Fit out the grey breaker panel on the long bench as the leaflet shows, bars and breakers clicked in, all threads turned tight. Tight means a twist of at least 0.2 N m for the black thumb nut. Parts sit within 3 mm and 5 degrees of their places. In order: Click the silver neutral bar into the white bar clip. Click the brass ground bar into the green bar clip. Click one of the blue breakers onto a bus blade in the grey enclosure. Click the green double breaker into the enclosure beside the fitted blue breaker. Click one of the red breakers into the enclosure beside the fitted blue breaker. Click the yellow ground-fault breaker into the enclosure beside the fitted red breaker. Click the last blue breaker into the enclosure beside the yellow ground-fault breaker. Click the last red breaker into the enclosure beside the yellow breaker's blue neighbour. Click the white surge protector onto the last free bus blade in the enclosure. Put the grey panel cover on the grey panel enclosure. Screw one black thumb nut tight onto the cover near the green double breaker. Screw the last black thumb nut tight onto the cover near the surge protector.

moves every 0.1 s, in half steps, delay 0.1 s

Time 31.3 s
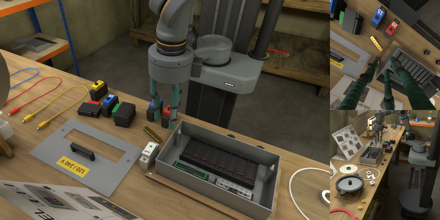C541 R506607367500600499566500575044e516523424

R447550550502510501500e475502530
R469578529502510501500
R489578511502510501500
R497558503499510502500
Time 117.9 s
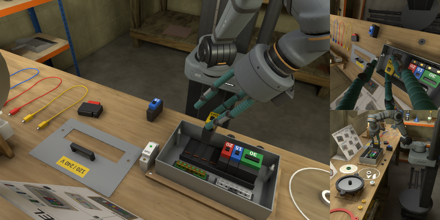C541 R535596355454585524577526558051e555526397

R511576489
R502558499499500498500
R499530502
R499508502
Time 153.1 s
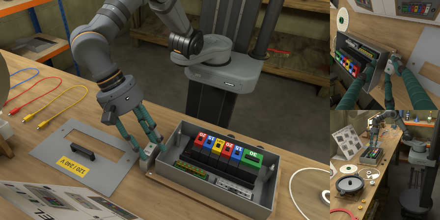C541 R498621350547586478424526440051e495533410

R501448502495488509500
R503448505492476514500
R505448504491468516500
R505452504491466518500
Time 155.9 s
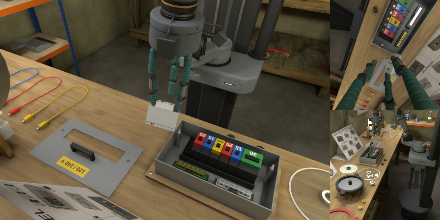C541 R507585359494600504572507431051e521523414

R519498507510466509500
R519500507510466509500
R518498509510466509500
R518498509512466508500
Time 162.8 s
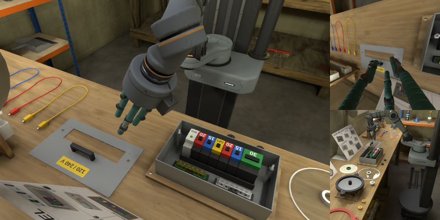C541 R477604356461590521589531533042e518532399

R400508493491512502500
R407520493491512502500
R433548496492514500500
R464576496490514499500
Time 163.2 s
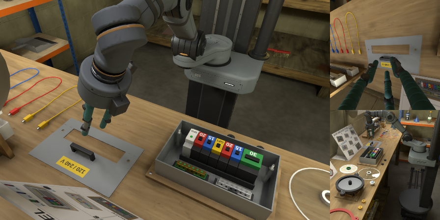C541 R456606355464591519592532522042e505539396

R486576498489514501500
R496556499492512500500
R502530499
R502512499498502499500
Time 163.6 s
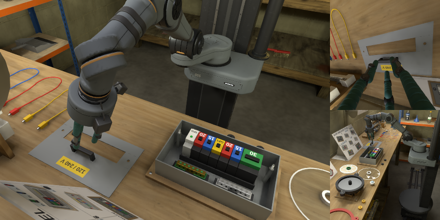C541 R450621355466592518594532510042e500544395

hold
hold
R496516501
R489532501498498499500
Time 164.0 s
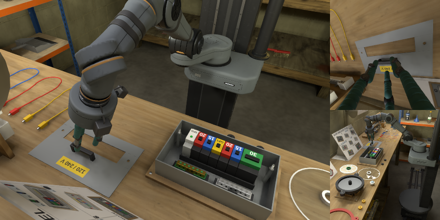C541 R451622355467593517594532509042e499544395

R487538503
R488532505
R491526504
R493522502
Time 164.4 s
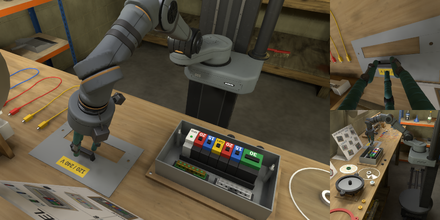C541 R448629356467593517594532509042e497546396

R495514503
R497508503
hold
hold
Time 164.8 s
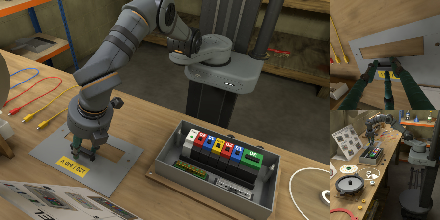C541 R447633356467593516594532509042e496547396

hold
R500500500499500502468
hold
hold
hold
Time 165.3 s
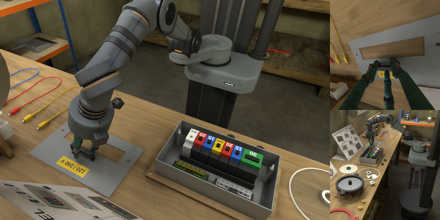C541 R447633356466593516594533509031e496547396

hold
R500500500
hold
hold
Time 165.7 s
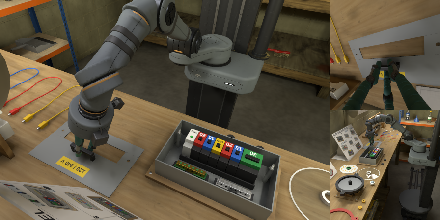C541 R447633356466593516594533509023e496547396

hold
hold
hold
hold
R500476500
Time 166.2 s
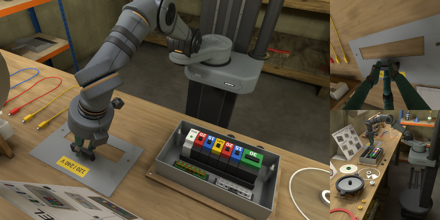C541 R447633356466593516594533509022e496547396

R500448500
R500414500500500500500
R502392501
R504384499
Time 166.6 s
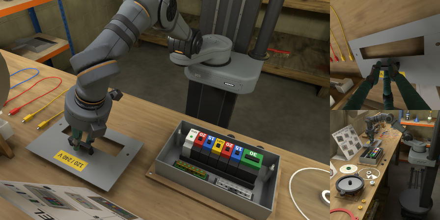C541 R447623356467593516594532509022e497544397

R515390498
R546414492
R579442484
R603472481e554478500
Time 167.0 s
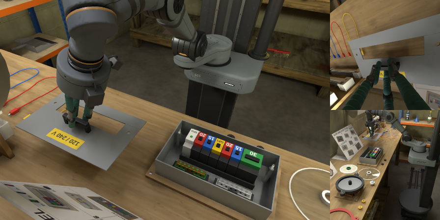C541 R451601356467593516594532509022e502539396

R611490481
R611498483
R613500481
R615500480
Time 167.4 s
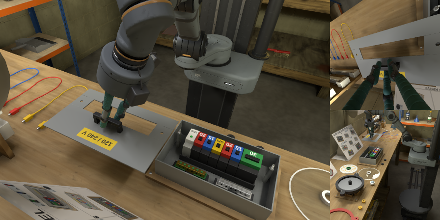C541 R474598351466592517594533509022e515534397

R613498481
R611498481
R611498481
R611498481
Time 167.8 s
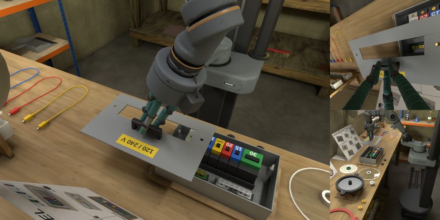C541 R498598347466592517594533509022e527532394

R611498481
R611498481
R611500481
R604514483501500498500
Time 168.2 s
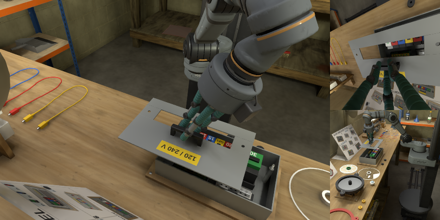C541 R522598343466592517594533509022e541533390

R591528486
R555542490e523522485
R519546497
R499530502
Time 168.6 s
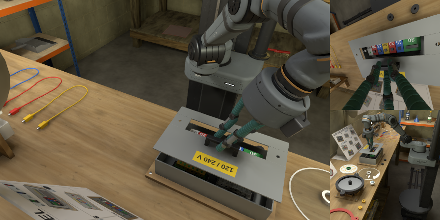C541 R541604340466592517594533509022e551537385

hold
hold
hold
hold
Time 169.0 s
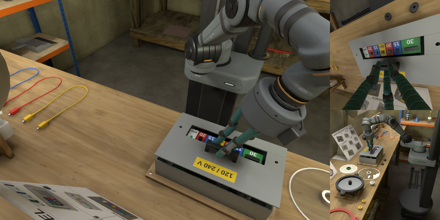C541 R541608340467593517594532509022e550538385

hold
R498498501
hold
hold
hold
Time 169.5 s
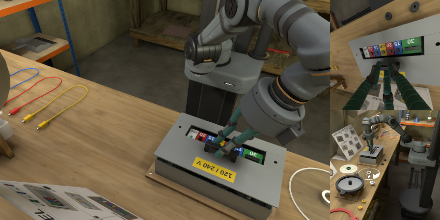C541 R541608340467593517594532509022e550538385

R501498502499500502500
hold
R501502502499500502500
R500504500
R500506500
